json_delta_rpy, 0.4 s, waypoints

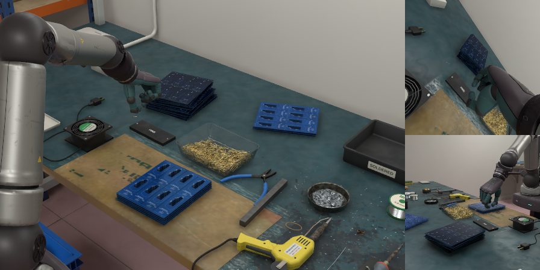R 603 255 82, 3 -12 -99, 97 26 0, 4, tips 17 33 106, 18 61 108, 7 44 74, -10 40 66, -21 39 59. Base. Camera -263 -746 821, 63 57 -53, 67 -74 -1

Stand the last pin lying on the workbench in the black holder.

{"arm": {"position": {"x": 54.0, "y": 91.6, "z": -55.3}, "rotation": {"roll": 12.4, "pitch": 2.6, "yaw": 12.7}, "thumb": {"thumb_x": 0.0, "thumb_y": -0.1, "thumb_z": 0.0}, "index": {"index_x": -0.4, "index_y": 0.6, "index_z": 0.0}, "middle": {"middle_x": 0.0, "middle_y": -0.1, "middle_z": -0.3}, "ring": {"ring_x": 0.0, "ring_y": 0.0, "ring_z": 0.2}, "little": {"little_x": 0.2, "little_y": -0.1, "little_z": -0.7}}, "base": {"forward": 0.0, "left": 0.1, "turn_left": 0.0}}
